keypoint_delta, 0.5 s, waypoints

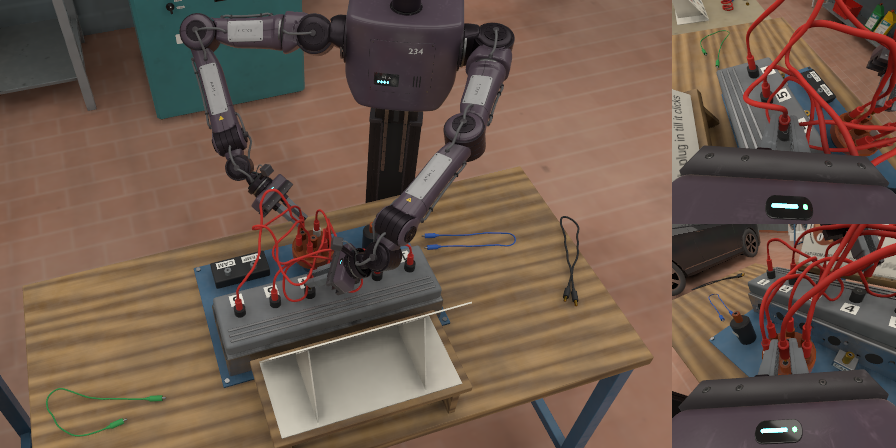R -82 1440 1256, 76 44 -47, -53 0 -85, 14. L -44 1395 1030, -77 62 15, 20 0 98, 14. Base. Camera 1590, 1 76 65, 100 -1 0

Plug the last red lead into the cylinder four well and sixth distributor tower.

R500500500492499487507499512 L497501502498500487504500515 B500500500
